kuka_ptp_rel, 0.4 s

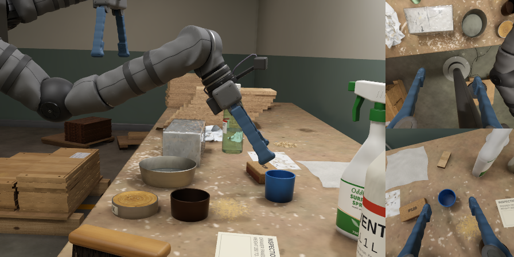R joints 48 -14 17 73 129 97 145, 772 -239 112, 57 -7 -82, -13 -99 0, 100. L joints 113 27 -94 113 -102 107 -150, 413 49 301, 0 0 -100, -36 -93 0, 124. Camera 581 -1036 309, 5 98 -19, 100 -5 3

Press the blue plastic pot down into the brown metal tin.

R: PTP_REL {A1 0.35, A2 -0.19, A3 0.03, A4 -1.02, A5 0.02, A6 -0.84, A7 0.77}
